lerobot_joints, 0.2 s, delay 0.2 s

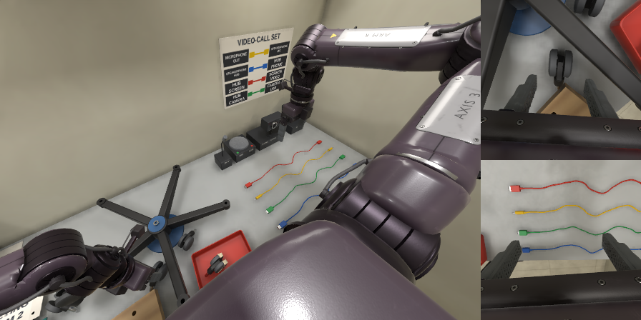R joints 2 121 -9 101 -78 29 101, 375 -515 309, 0 0 -100, 0 -100 0, 110. L joints 97 41 -118 126 -61 -12 -67, 351 116 104, 6 -10 -99, -85 -53 1, 64. Torso joints 776. Base. Camera 114 -50 687, 52 -43 -74, -63 -77 0
{"right_j1.pos": 2.2, "right_j2.pos": 120.7, "right_j3.pos": -9.0, "right_j4.pos": 100.5, "right_j5.pos": -77.5, "right_j6.pos": 29.0, "right_j7.pos": 100.7, "right_grip.pos": 100, "left_j1.pos": 96.7, "left_j2.pos": 40.8, "left_j3.pos": -117.9, "left_j4.pos": 125.8, "left_j5.pos": -61.4, "left_j6.pos": -11.7, "left_j7.pos": -67.2, "left_grip.pos": 58, "t1.pos": 775.7, "forward.pos": 0.0, "left.pos": 0.0, "turn_left.pos": 0.0}

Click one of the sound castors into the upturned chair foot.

{"right_j1.pos": 2.2, "right_j2.pos": 120.7, "right_j3.pos": -9.0, "right_j4.pos": 100.6, "right_j5.pos": -77.5, "right_j6.pos": 29.0, "right_j7.pos": 100.8, "right_grip.pos": 100, "left_j1.pos": 96.1, "left_j2.pos": 41.1, "left_j3.pos": -118.3, "left_j4.pos": 125.4, "left_j5.pos": -60.7, "left_j6.pos": -12.3, "left_j7.pos": -67.7, "left_grip.pos": 58, "t1.pos": 775.7, "forward.pos": -0.1, "left.pos": 0.2, "turn_left.pos": 0.0}
